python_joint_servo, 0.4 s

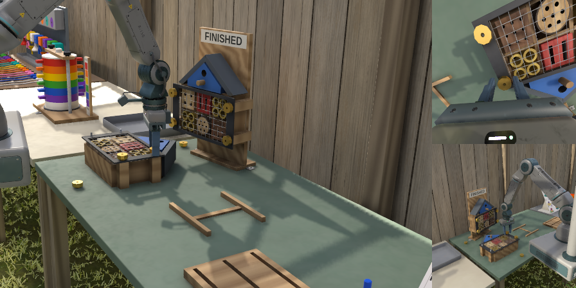R joints -16 45 1 109 -2 26 -155, 522 136 100, 0 -1 -100, 11 99 -1, 39. Torso joints 609. Base. Camera 119 -1332 597, 36 88 -30, 93 -37 3
arm.servo_j([-0.285, 0.787, 0.009, 1.902, -0.042, 0.459, -2.701])
arm.gripper.move(0.039)
torso.move(0.609)
base.move(0.000, 0.000, 0.000)

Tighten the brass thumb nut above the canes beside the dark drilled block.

arm.servo_j([-0.286, 0.787, 0.010, 1.902, -0.040, 0.459, -2.699])
arm.gripper.move(0.020)
